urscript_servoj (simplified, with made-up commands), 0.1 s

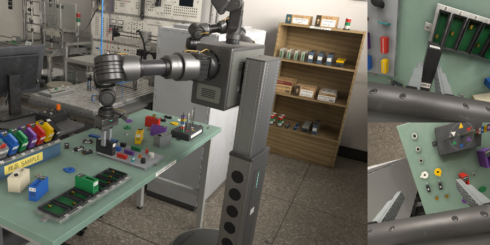R joints 124 47 -126 108 -74 18 139, 496 -375 313, -1 0 -100, -13 99 0, 110. L joints 94 72 -116 120 -71 -9 143, 369 461 141, 0 0 -100, -13 99 0, 23. Torso joints 805. Base. Camera -720 1555 761, 51 -80 -31, -82 -56 9
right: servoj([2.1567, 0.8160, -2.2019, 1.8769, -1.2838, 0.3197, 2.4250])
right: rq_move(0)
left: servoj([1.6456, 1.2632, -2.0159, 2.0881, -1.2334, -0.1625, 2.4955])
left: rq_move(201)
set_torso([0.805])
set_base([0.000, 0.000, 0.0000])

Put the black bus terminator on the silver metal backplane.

right: servoj([2.1581, 0.8161, -2.2012, 1.8802, -1.2845, 0.3193, 2.4279])
left: servoj([1.6269, 1.2891, -2.0220, 2.1146, -1.2198, -0.1888, 2.4919])
left: rq_move(221)
